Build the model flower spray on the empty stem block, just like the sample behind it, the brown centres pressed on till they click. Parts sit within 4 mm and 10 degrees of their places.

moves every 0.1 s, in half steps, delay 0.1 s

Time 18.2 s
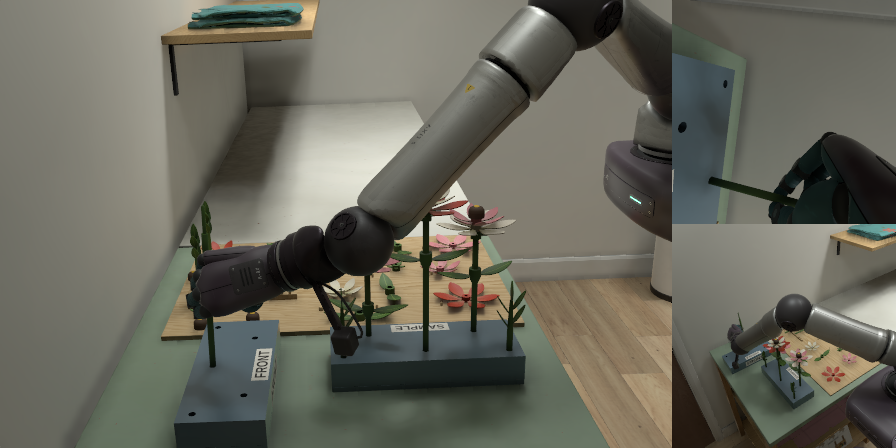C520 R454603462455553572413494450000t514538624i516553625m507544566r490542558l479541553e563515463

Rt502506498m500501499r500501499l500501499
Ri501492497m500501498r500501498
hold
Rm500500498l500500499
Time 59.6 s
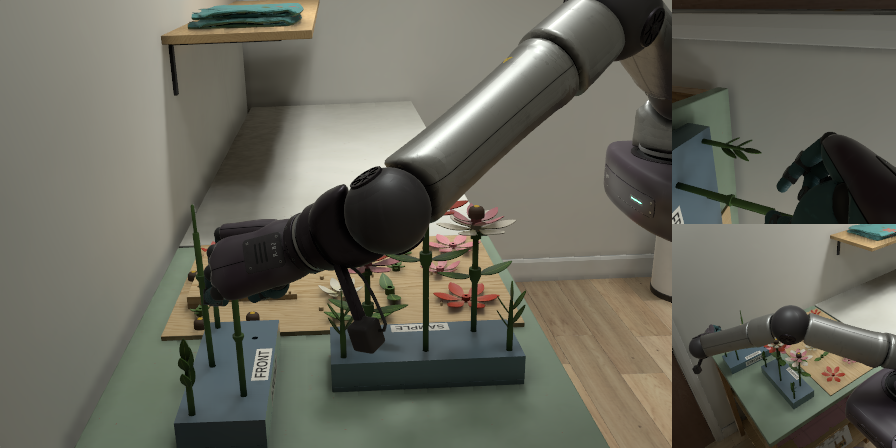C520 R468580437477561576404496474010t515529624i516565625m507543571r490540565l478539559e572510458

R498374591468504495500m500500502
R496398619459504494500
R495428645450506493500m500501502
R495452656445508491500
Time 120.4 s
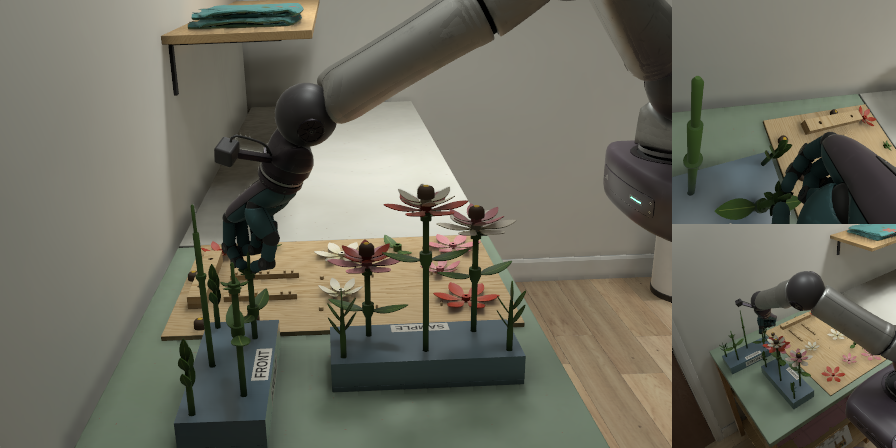C520 R466599482501598479432516572004t518532606i519559608m507544570r490541562l478540556e564502472

Rt500495502i500505500
Rt500491500i499511499m500500501r500500501l500500501
Rt500495500i499509500m500500503r500500502l500500502
Rl500499502
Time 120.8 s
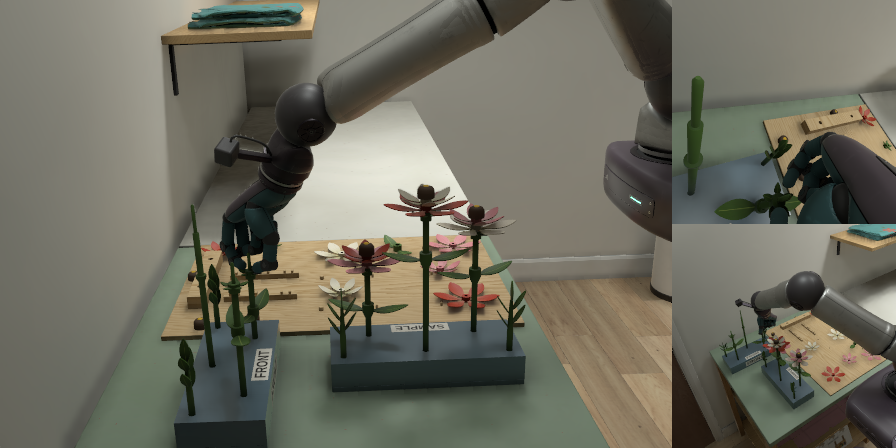C520 R466599482501598479432516572016t518525607i518568608m507543571r490541563l478540557e564502472

Ri499501500m500500503r500500502l500500502
Rr500500502
Rt499500500l501500501
R501494502
R501488502
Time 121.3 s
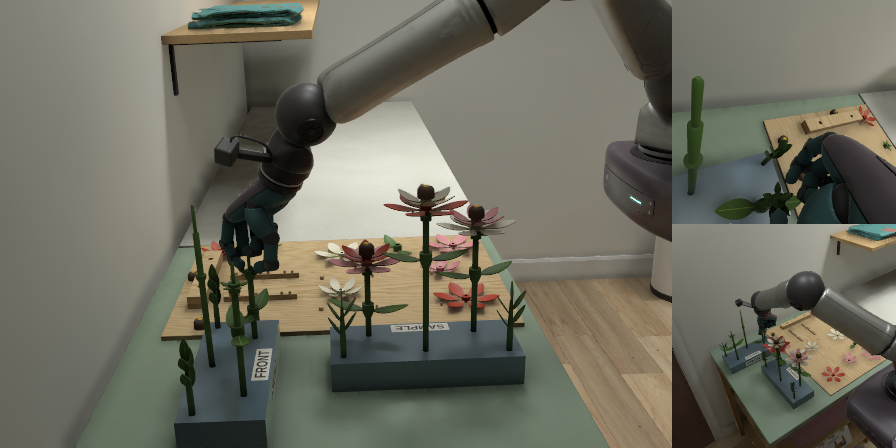C520 R466599482501598479432516572016t517525607i517569608m506543574r490541566l479539559e564502472

R501472502
R503450503
R507436506
R511436513
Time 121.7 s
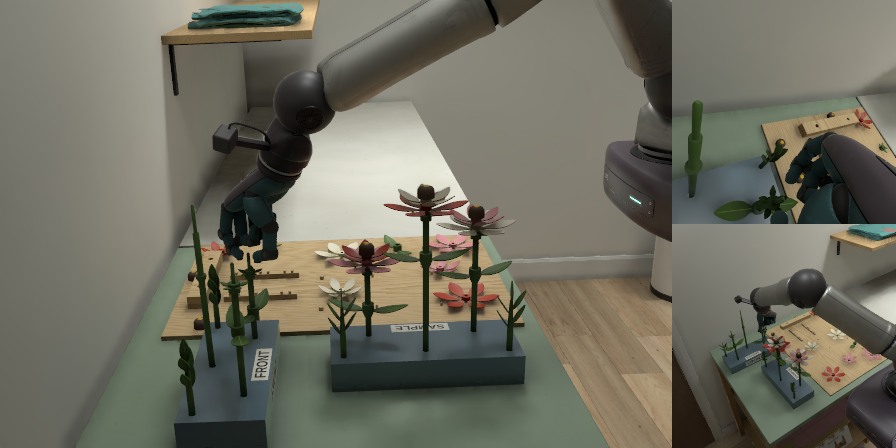C520 R466592482501598479432516572016t517525607i517569608m506543574r490541566l479539559e566498473

R512452515
hold
R507490506
hold
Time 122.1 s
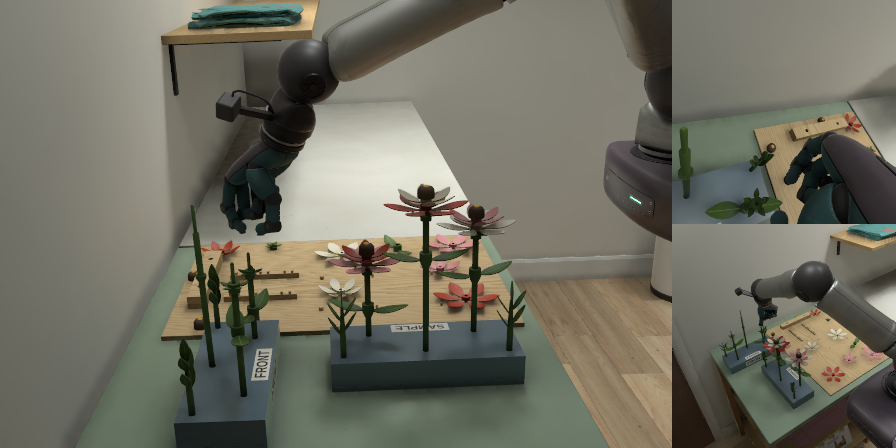C520 R468587484501598479432516572016t517525607i517569608m506543574r490541566l479539559e569494475

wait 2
Rt501500501i500501502
Rt501494508i498508510
Rt501481516i498522516
Rt499470516i498530514
Rt500471509i500524506
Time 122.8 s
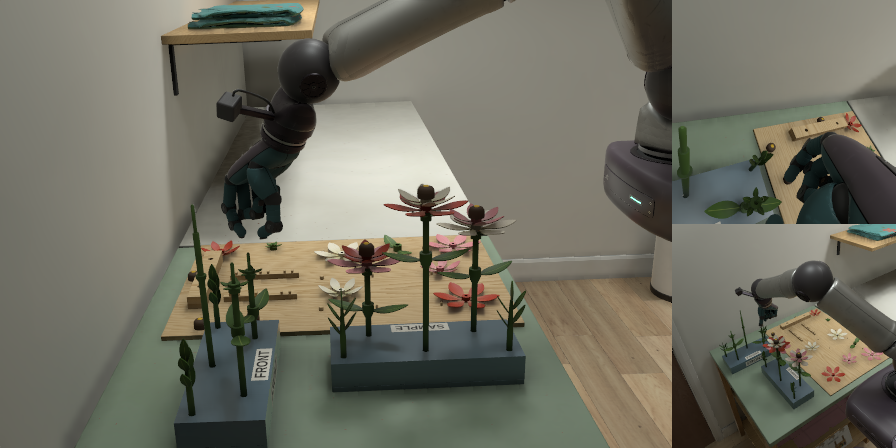C520 R468587484501598479432516572035t518514619i515585622m506543574r490541566l479539559e569494475

Rt498480501
Rt498491498i501505498
hold
hold
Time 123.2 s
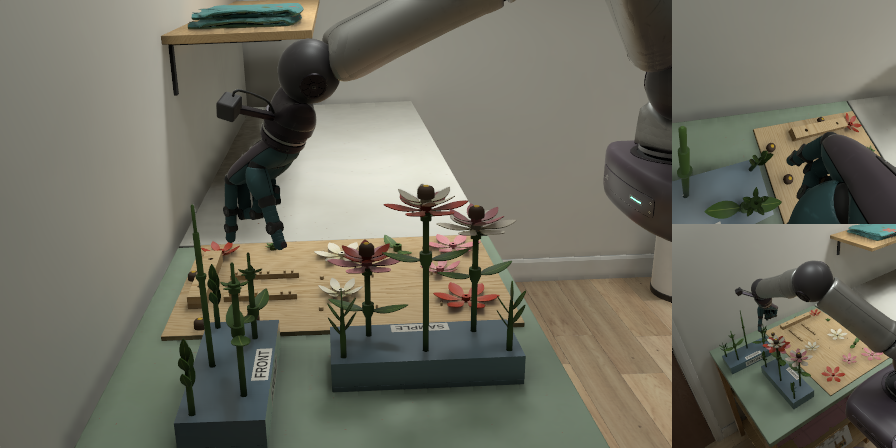C520 R468587484501598479432516572069t516489623i515601625m506543574r490541566l479539559e569494475

hold
R515504518t500511501i500489500
R534512538503498501500
R557522566503496501500t500514501
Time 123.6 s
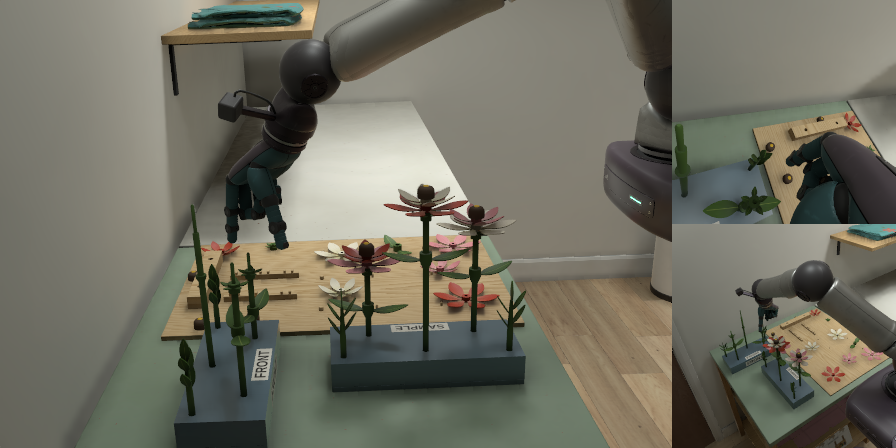C520 R470588486501598480432516572056t515496624i515592626m506543574r490541566l479539559e570493475

R576530587503494503500t500512500i500491499
R591536604505492502500t500512500i500495500
R598538612505492502500t500510500i500494500
R602538615505492502500t500504500i500495500
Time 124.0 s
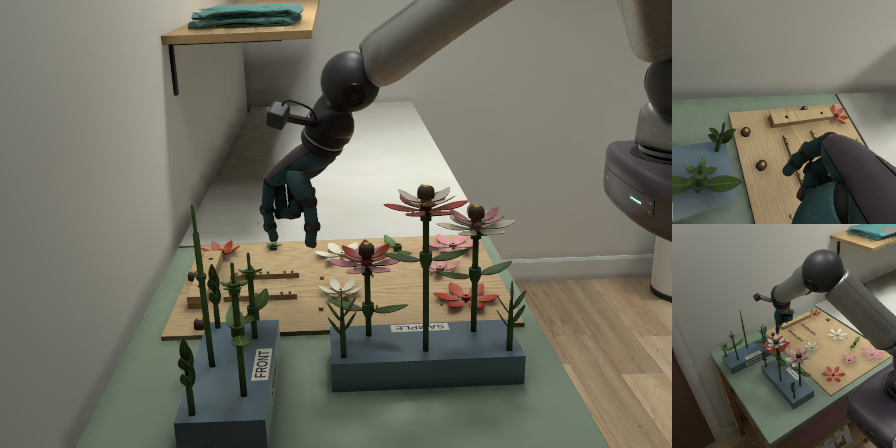C520 R483593503500598482429513569039t515510624i515585625m506543574r490541566l479539559e574485480

R602538615505492502500t500499500i500499500
R602536617505492502500t500506500i500492500m500500499r500500499
R602534617505492502500t500502500i500498500m500500501r499500500
R604534616505492502500t500506500i500492500m500500499
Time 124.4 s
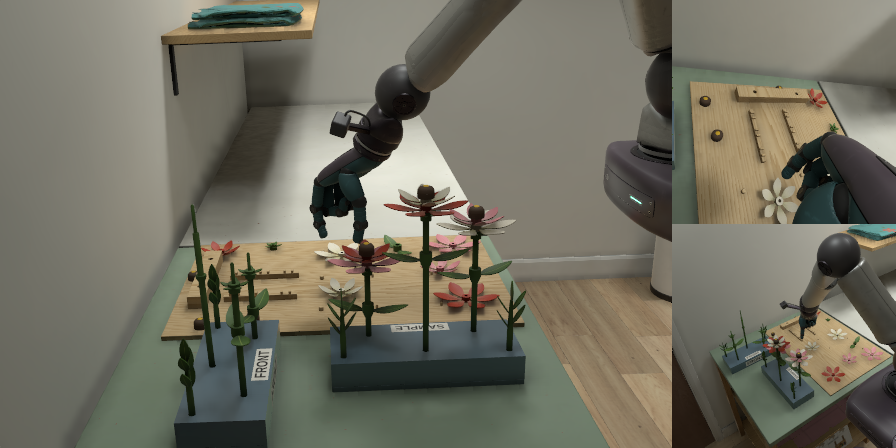C520 R501600523500599485425509566032t515514625i515578625m507543574r490541565l479539559e575479492

R604534616506492504500t500499500i500502500m500500501r500500501
R604534616506492504500
R602532617505492502500
R602532617505492502500
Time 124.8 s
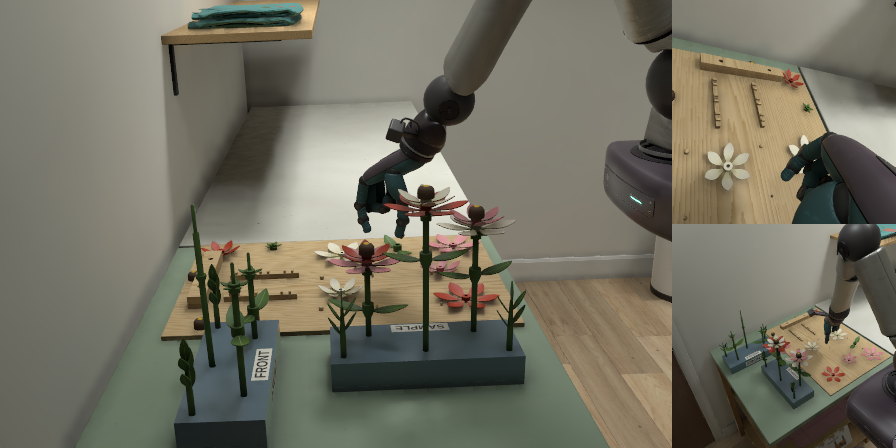C520 R518606543498599489422506562033t515514625i515580625m506543574r490540566l479539559e574475510

R602532617505492502500e492504619
R604534616505492502500e493512616
R604534615505492502500e495520615
R600532610505492502500e499526614
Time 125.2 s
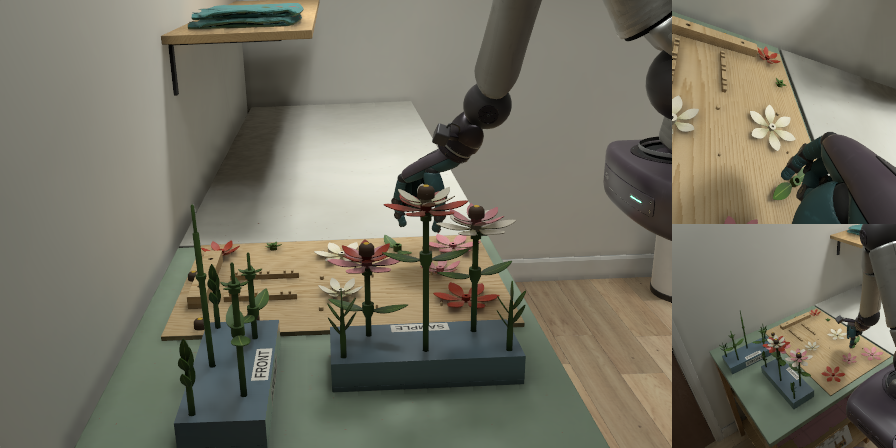C520 R536612563497600492419503558033t515513625i515580625m506543575r490540566l479539559e573476531

R590530603505492502500
R570534576
R545536549503496501500
R522526524
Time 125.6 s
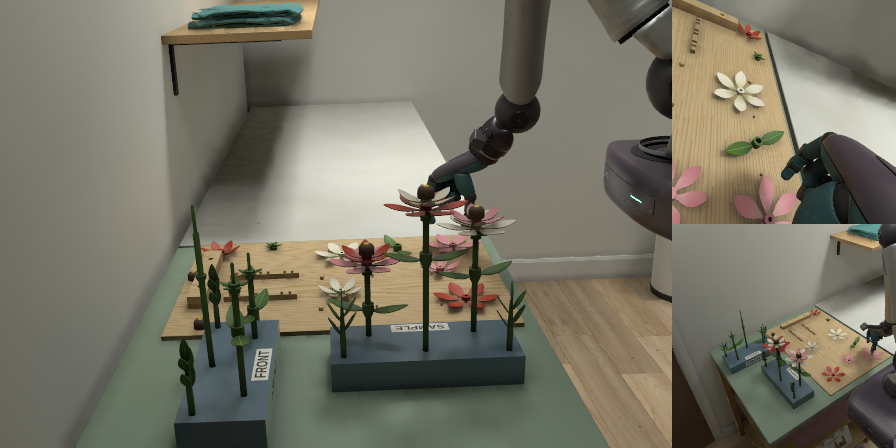C520 R548618578496600494417500555033t515513625i515580625m506543575r490540566l479539559e572482547

R510512509
hold
hold
hold
hold
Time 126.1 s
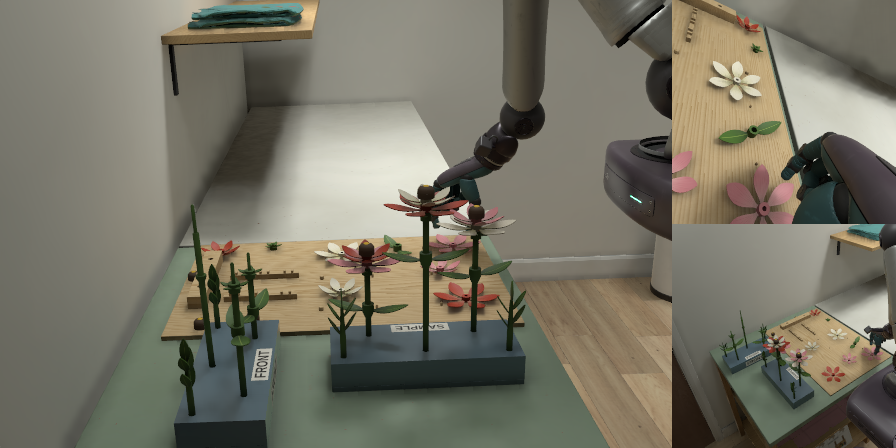C520 R549620579496600494416500555033t515513625i515580625m506543575r490540566l479539559e571484548

hold
hold
R499500498
hold
hold
R502498499
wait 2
R504516499
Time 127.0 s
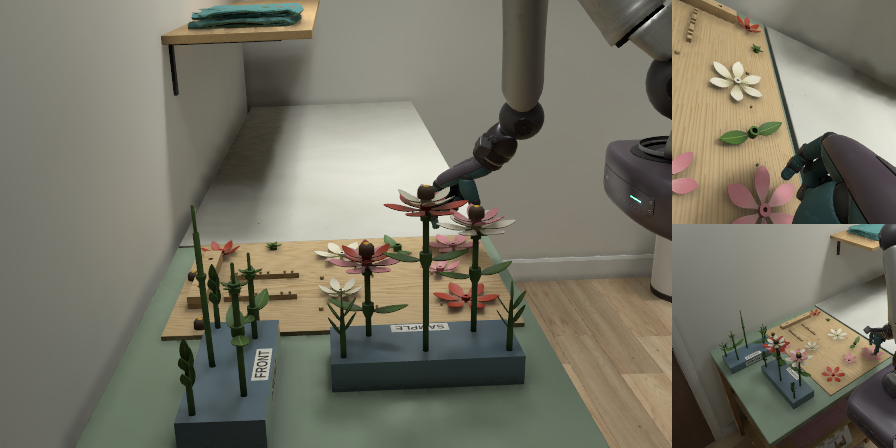C520 R549620579496600494416500555033t515513625i515580625m506543575r490540566l479539559e571484548

R504532499
R502542499
R502538499
R502524499
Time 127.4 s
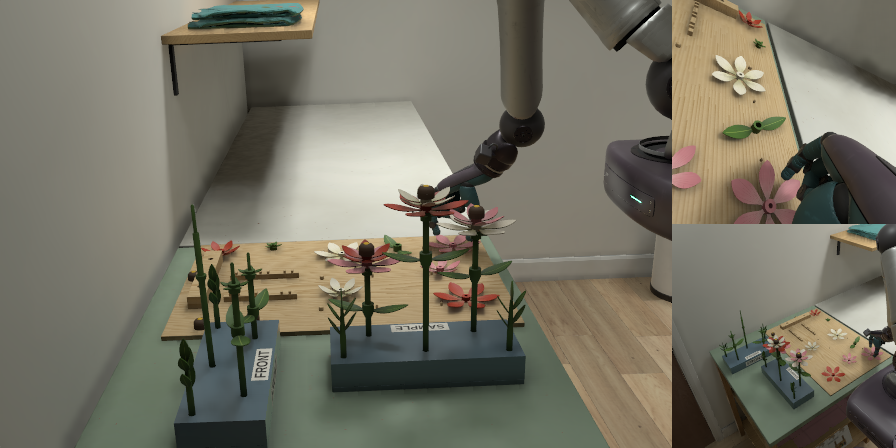C520 R549625579496600494416500555033t515513625i515580625m506543575r490540566l479539559e566489551

hold
hold
hold
hold
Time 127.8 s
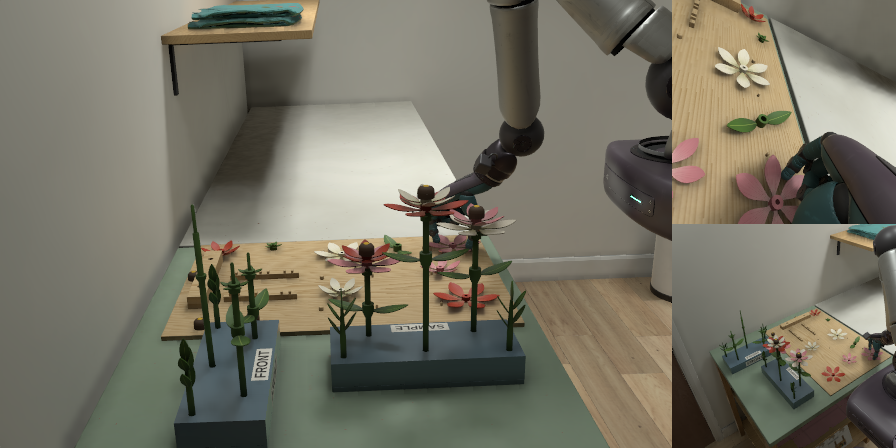C520 R549627579496600494416500555034t515513625i515580625m506543575r490540566l479539559e565491551

Rt500506500i500494500
Rt500512500i500488500
Rt500512500i500488500
Rt500512500i500488500
Rt500511500i500489500
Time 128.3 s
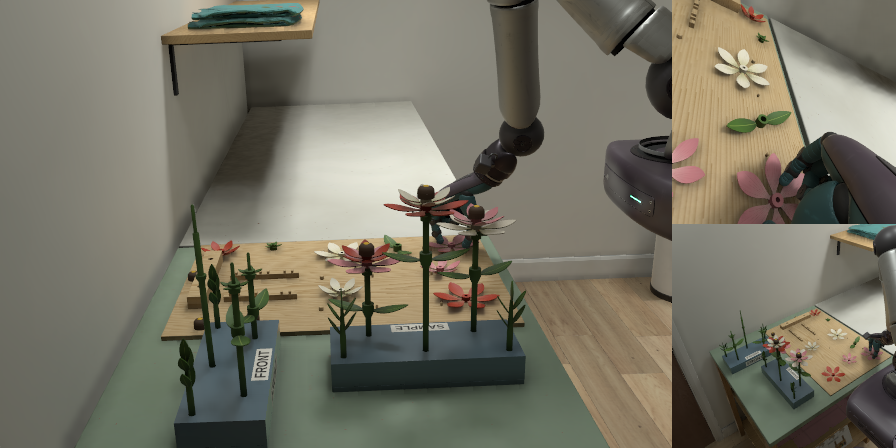C520 R549627579496600494416500555018t515523625i515570626m507543575r490540566l479539559e565491551

R502500499t500503499i500495499m500500499r500500499
R502498499t500507498i501492498m500500497r500500497l500500498
R502484499t500509498i501490498
R499462498m500500497r500500497l500500497
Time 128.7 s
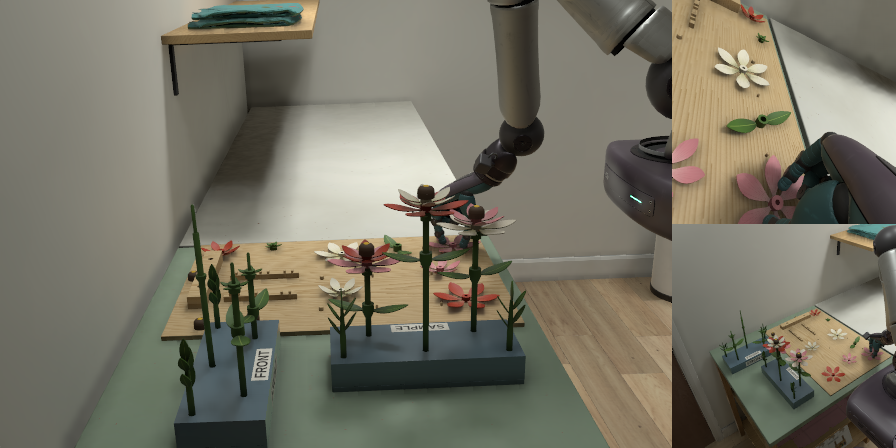C520 R549627579496600494416500555015t515525625i515567626m507544573r490540565l479539558e565490551

R493428492m500500497r500500497
R487398482
R473372469
R465360458
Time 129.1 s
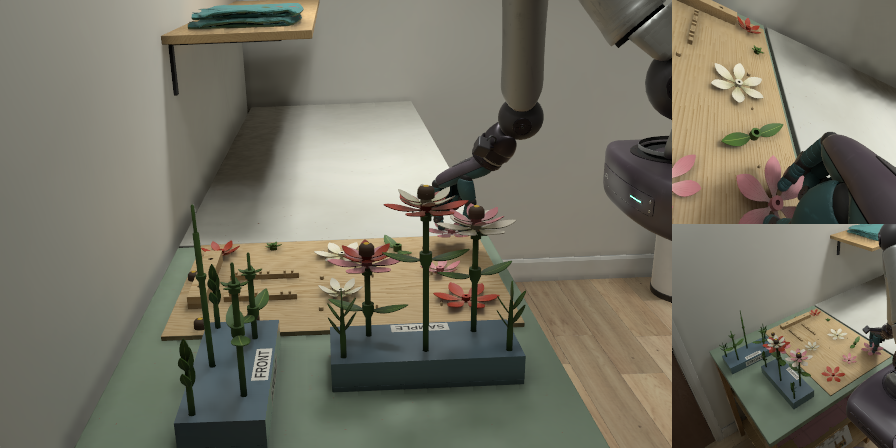C520 R547614577496600494416500555015t515526625i515567626m507544570r490540561l479539556e578476543

R455356449500498500500m500500499r500501499l500501499
R451364444498496501500
R455392449500496500500
R460426457500494500500
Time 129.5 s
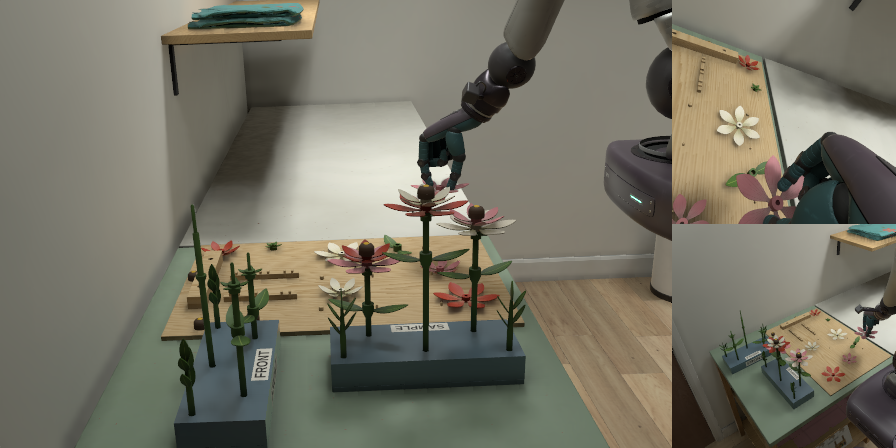C520 R539590568496600494416500554015t515526625i515566626m507544569r490541561l478540555e604462531

R462452461500494500500
R462462461500492500500
R457464454500490500500
R438462432500486500500
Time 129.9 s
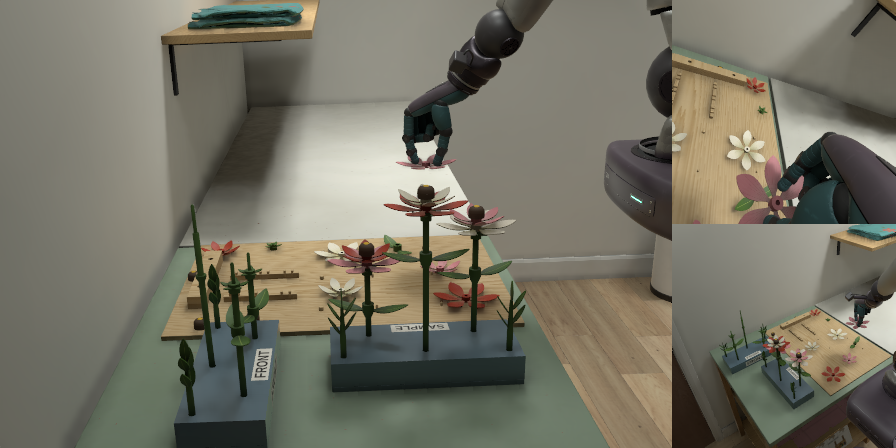C520 R533581561497600494414500551015t515526625i515566626m507544569r490541561l478540555e612461532

R415462406498478501500
R397472387498474501500e465510522
R392482380498470501500
R391492381500470500500
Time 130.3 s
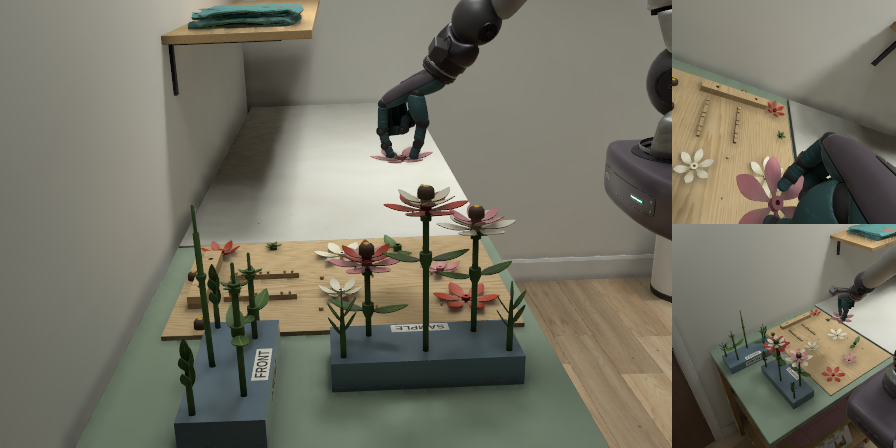C520 R518575545497600494408500540015t515526625i515566626m507544569r490541561l478540555e607462535

R391496381500468500500
R391500381500470500500
R392500380499470503500
R392500380499470503500e399548517
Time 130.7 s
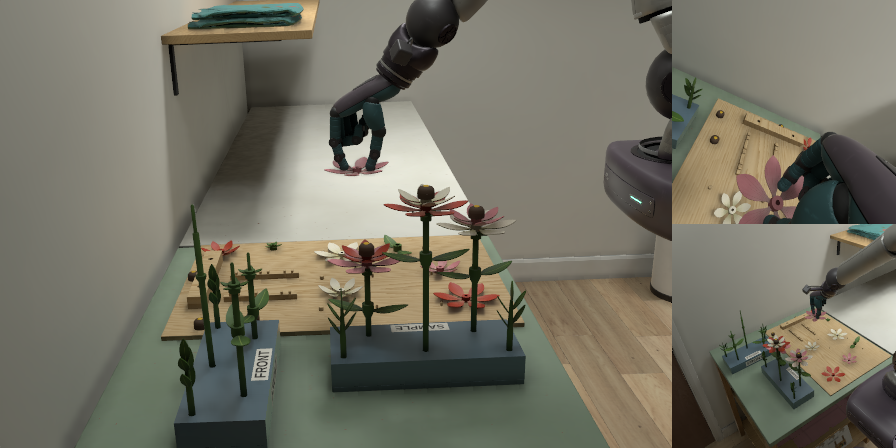C520 R499575525499600493402501522015t515526625i515566626m507544569r490541561l478540555e592468539

R392502380499472503500
R391504383498474501500
R393510382500478500500
R398518389501484502500
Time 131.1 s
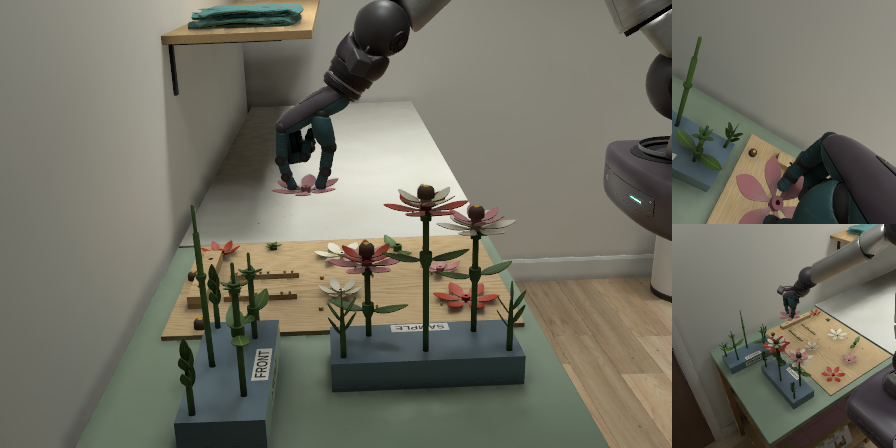C520 R480575504500600493400501505015t515526625i515566626m507544569r490541561l478540555e574478540

R410526399
R434534427e427558461
R459536456
R485528482
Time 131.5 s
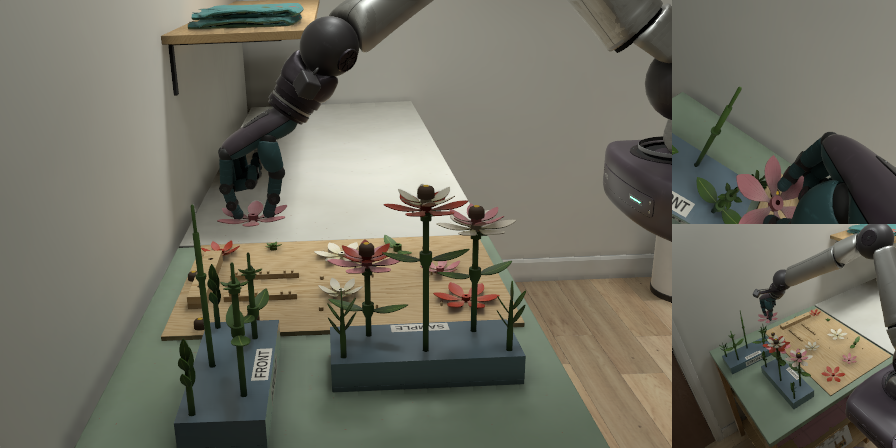C520 R465581487501600493400501500015t515526625i515566626m507544569r490541561l478540555e560489533

hold
hold
hold
R501498502
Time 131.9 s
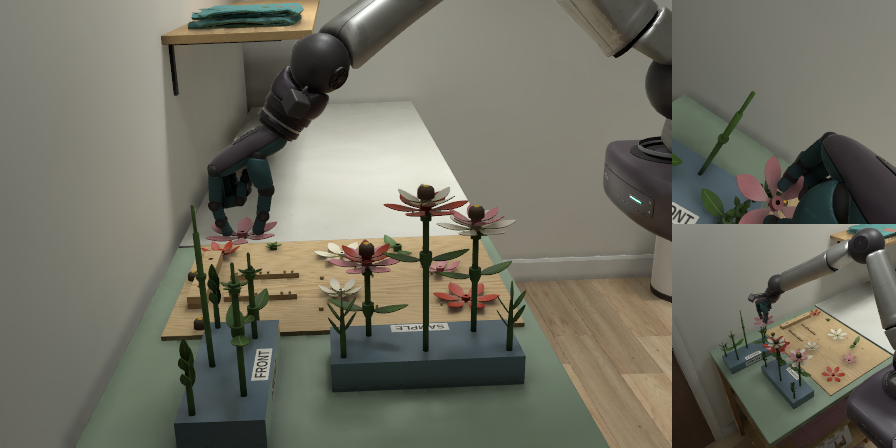C520 R464583486500600493400500500015t515526625i515566626m507544569r490541561l478540555e559489532

hold
R503500497
R505502492
R506502489
R506500489
R506500489498500501500
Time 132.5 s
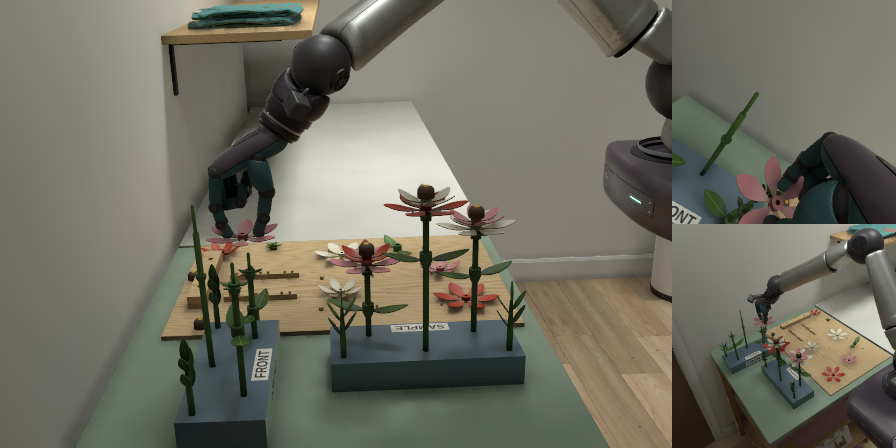C520 R464584484500600493400500500015t515526625i515566626m507544569r490541561l478540555e559489531

R506502489
R506502489
R506502489
R507502491
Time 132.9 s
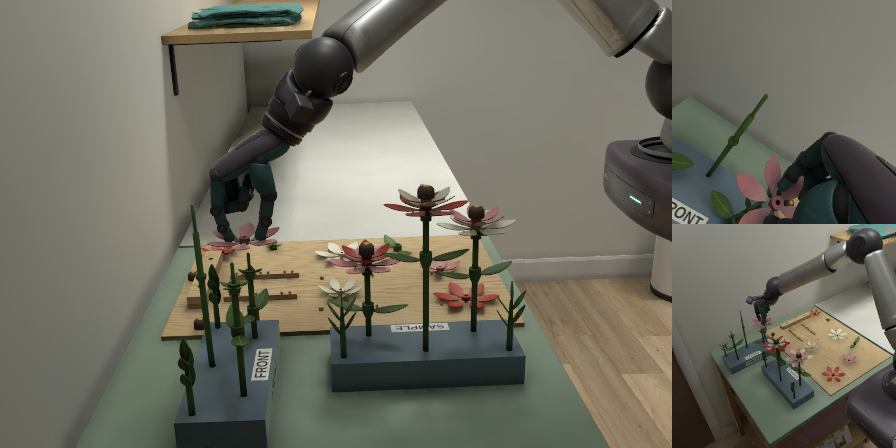C520 R465584482500600493400500500015t515526625i515566626m507544569r490541561l478540555e559489530

R505502492
R506504493
R505508496
R504512499
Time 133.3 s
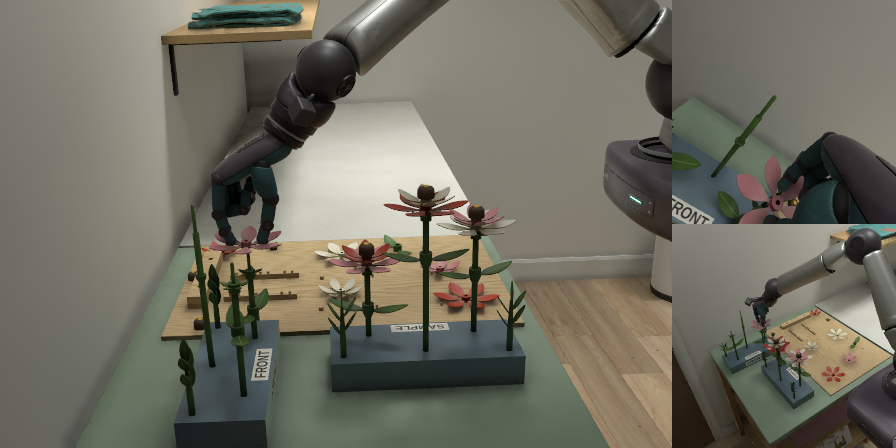C520 R465585481500600493400500500015t515526625i515566626m507544569r490541561l478540555e558489528

R503512501
R503512501
R503512501
R503512501
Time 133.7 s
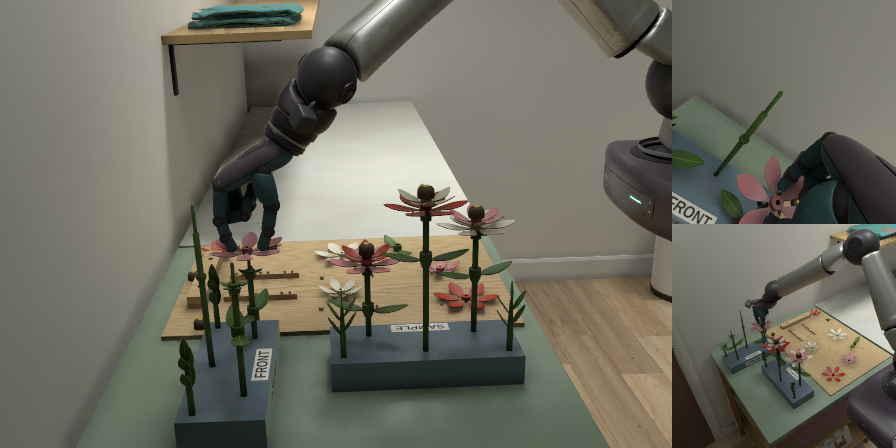C520 R466587480500600493400500500015t515526625i515566626m507544569r490541561l478540555e558490527

R501512502
R501510502
R501510502
R503510501
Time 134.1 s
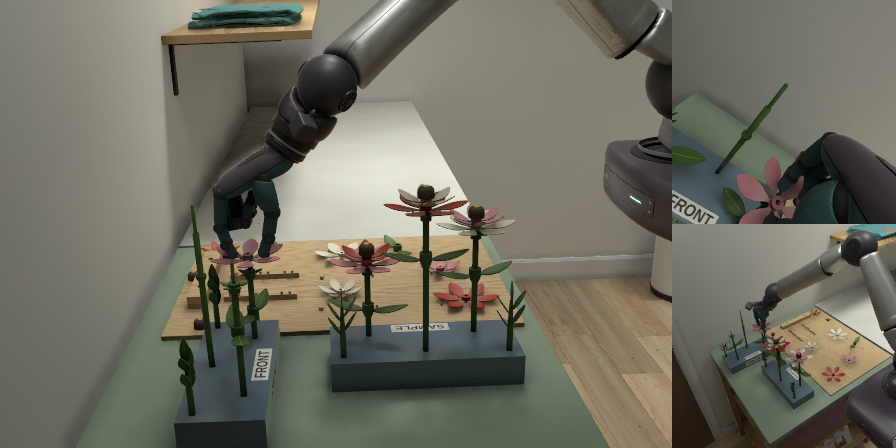C520 R465590480500600492400500500015t515526625i515566626m507544569r490541561l478540555e557491527

R503512501
R503512501
R501512502
hold
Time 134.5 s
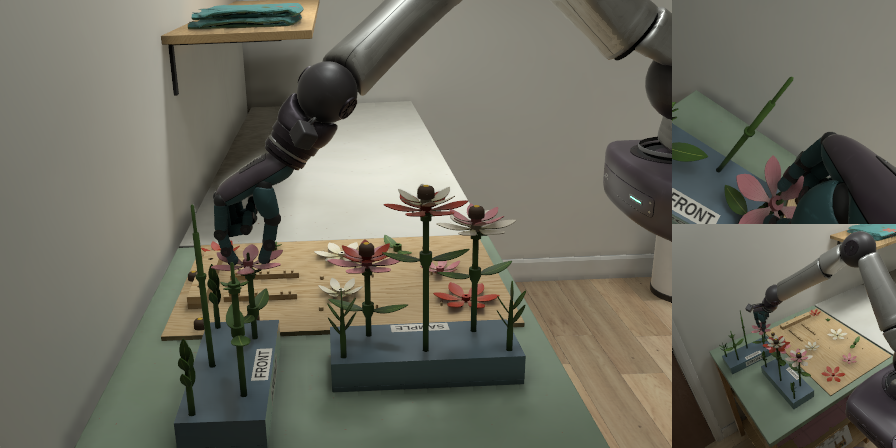C520 R465592480500600493400500500015t515526625i515566626m507544569r490541561l478540555e556491526

hold
hold
R503500503
hold
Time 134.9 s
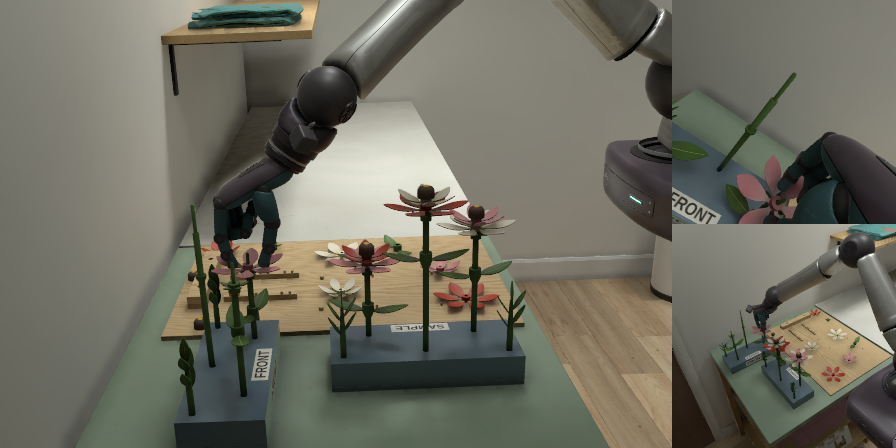C520 R465593480500600493400500500015t515526625i515566626m507544569r490541561l478540555e556492526

hold
hold
hold
hold
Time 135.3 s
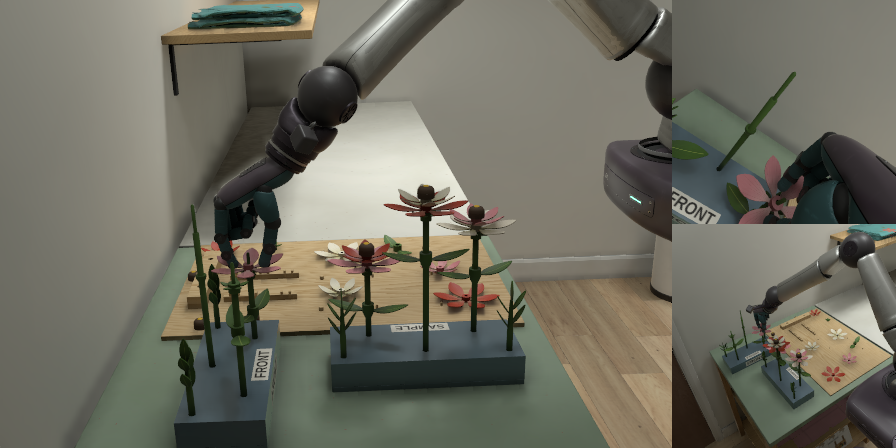C520 R465593481499600493400499500015t515526625i515566626m507544569r490541561l478540555e556492526

hold
hold
hold
hold
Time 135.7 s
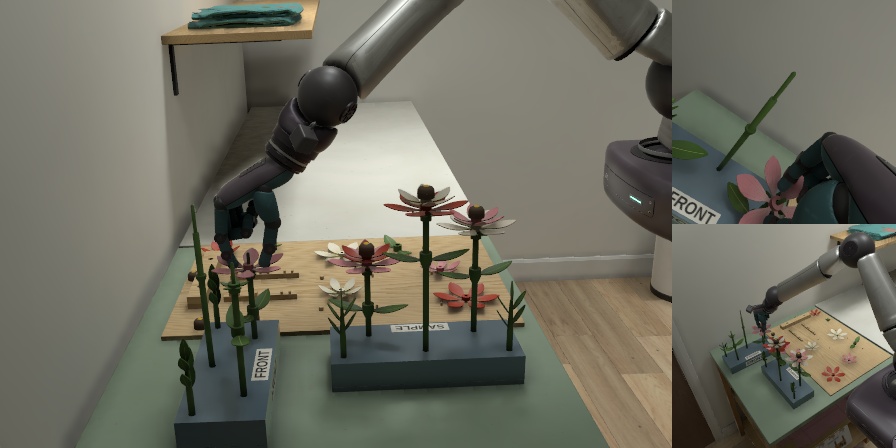C520 R465593481500600493400500500015t515526625i515566626m507544569r490541561l478540555e556492526

hold
hold
hold
hold
